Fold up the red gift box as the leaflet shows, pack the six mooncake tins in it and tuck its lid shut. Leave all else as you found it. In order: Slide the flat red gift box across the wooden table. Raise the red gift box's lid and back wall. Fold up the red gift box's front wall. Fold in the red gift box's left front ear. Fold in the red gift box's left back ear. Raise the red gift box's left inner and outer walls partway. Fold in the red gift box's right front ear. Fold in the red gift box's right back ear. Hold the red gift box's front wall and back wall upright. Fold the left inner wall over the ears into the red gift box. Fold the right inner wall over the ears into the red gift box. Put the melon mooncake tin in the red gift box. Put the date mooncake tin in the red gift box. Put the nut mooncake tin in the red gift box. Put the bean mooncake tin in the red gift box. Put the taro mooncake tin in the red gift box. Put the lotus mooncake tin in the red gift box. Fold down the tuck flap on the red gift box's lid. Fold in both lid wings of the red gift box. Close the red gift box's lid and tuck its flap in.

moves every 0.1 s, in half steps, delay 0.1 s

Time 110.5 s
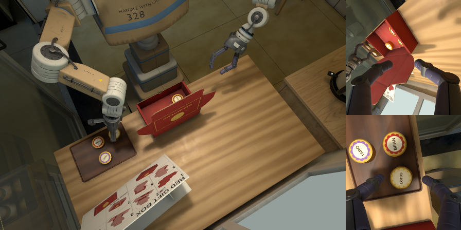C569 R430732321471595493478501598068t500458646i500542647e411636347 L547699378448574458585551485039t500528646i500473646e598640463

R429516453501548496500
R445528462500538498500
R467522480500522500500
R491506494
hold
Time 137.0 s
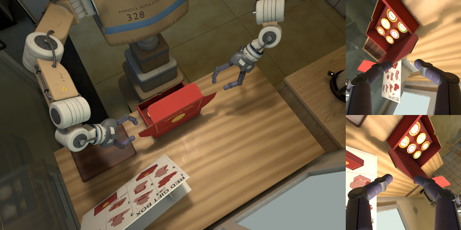C569 R465689309553580529522454586038t500473646i500527647e410628350 L546689355447580471585546473038t500528646i500473646e578630435

hold
hold
R521528512500498500500 L480530492500498500500
R543558520 L461560478
R554574524 L453574471500498500500
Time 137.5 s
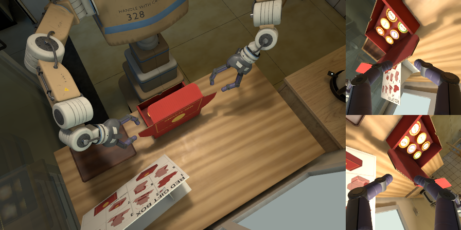C569 R469695311552580530521454586038t500473646i500527647e411632348 L542695353447580470585546474038t500528646i500473646e576634432

R550568522500502502500 L455568472502494500500
R533546520506516507500 L469548486509482502500
R515524515511530512500 L483524497515468505500
R502508510515542515500 L493508506520458506500
R498504511517546515500 L498504509522454506500
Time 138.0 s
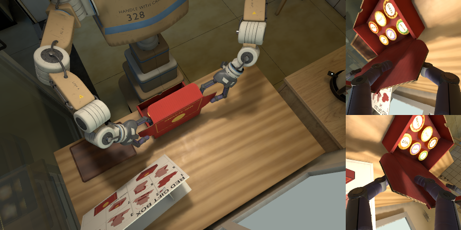C569 R476707314551582526541450577038t500473646i500527647e411639347 L535707348452582468586550497038t500528646i500473646e574641428

R495504513517548511500 L495506513518452509500
R493506518515548505500 L493504516510452510500
R494506520513548503500 L489504517508450511500e529516521
R496506519511550504500 L489506517508450511500
R498508521511552504500 L487510515508450509500t500500501
